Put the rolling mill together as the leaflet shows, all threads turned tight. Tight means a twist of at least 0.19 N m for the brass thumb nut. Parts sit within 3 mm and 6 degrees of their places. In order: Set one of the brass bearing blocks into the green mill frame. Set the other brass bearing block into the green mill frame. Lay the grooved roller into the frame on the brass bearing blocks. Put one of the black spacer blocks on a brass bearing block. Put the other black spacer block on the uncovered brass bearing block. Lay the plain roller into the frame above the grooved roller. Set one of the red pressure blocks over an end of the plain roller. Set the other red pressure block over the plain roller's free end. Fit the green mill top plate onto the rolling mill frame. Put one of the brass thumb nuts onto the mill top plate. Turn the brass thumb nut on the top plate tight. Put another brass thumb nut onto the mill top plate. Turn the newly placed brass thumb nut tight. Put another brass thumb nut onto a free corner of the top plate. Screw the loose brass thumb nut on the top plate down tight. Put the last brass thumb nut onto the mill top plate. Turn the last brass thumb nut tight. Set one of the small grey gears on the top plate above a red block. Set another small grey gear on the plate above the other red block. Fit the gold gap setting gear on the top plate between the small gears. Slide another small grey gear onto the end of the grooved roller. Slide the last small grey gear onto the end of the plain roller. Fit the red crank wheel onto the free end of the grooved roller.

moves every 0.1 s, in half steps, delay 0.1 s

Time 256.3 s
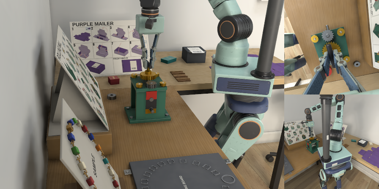C524 R508603552501600499403501478012e552504623

R500516500
hold
R500500500
hold
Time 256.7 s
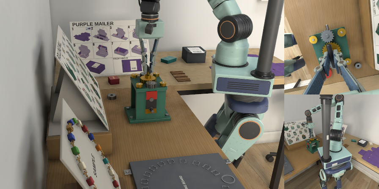C524 R507607552501600499403500478012e550505623

hold
R500500500500500500510
hold
hold
hold
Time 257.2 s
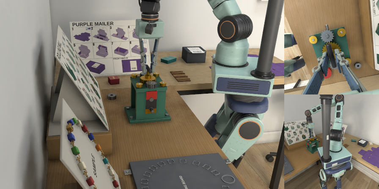C524 R507607552501600499403500478023e550505623

hold
hold
R500478500e507498506
R502456504500506500500e520492511
R508456525496524502500
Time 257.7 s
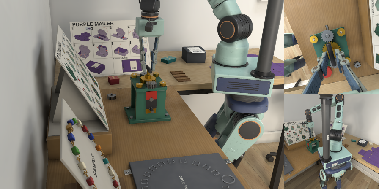C524 R507603552501600499402500478022e551505623

R511470549492544501500
R505482565487556501500
R494490569487560501500
R480498568487560499500
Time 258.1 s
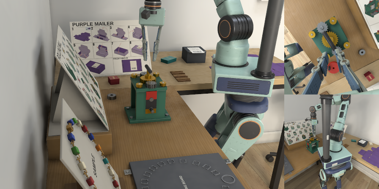C524 R508597564498600492401499513022e565501630

R470506564486558497500
R460512562487560495500
R454518558487560495500
R451520550487558495500e497510514
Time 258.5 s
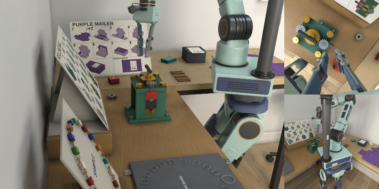C524 R501599578495598483417505555022e574501636

R449524549484560493534
R446526543484558493500
R444528542486558493500
R442528539485558489500
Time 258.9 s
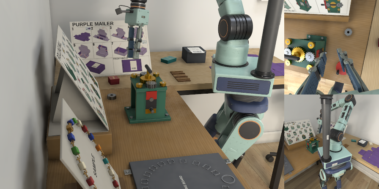C524 R490604588491596474450518584041e572504639

R443528536483556490500
R442530532483556490500e469532519
R441530531481556486500
R440532529481554486500
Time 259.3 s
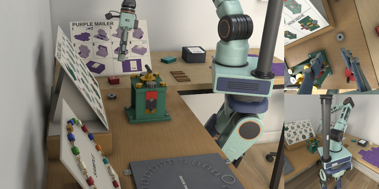C524 R477611596488593466492533594056e565510642

R440532527481556484500
R439534525480556482500
R438534523482554482500
R437534519482554482500
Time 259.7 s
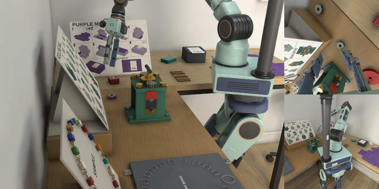C524 R464619602485589457535545582056e555519645

R435534516479554480500
R434536514478552479500e453556506
R435536511478552477500
R436536507477552475500
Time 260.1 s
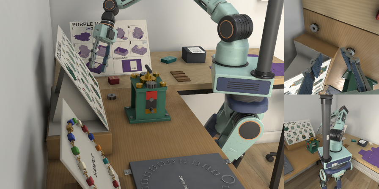C524 R450627605482585450571546553056e545530646

R434536503477550475500
R435534499477548475500
R437534493476548473500
R437534484475548471500
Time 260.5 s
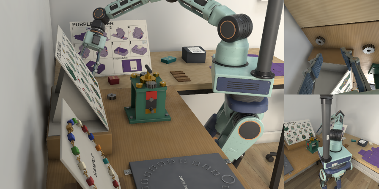C524 R435635605479579442593534513056e533543643

R436532476477546470500
R443528467478544472500
R452524461479540474500
R467516468483530479500
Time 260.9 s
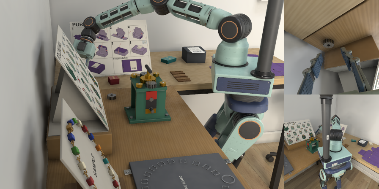C524 R423642599476573436597511476056e522557636

R481508475488520486500
R489502485493512494500
hold
hold
